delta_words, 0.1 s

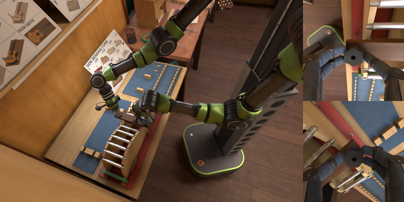R -279 827 495, -3 100 5, -54 -6 84, 31, tips 0 -25 145, 12 22 146, -12 23 146. L -115 828 432, 6 100 -3, -89 6 46, 31, tips 0 26 146, 12 -23 147, -12 -22 147. Base. Camera 1846, -8 83 56, 99 10 0

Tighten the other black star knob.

R right 1 up 1 cw 9 close 15t500513496i500491497m500491497 L away 1 cw 9 tipleft 1 close 17t500488495i500507497m500507497 B500500500
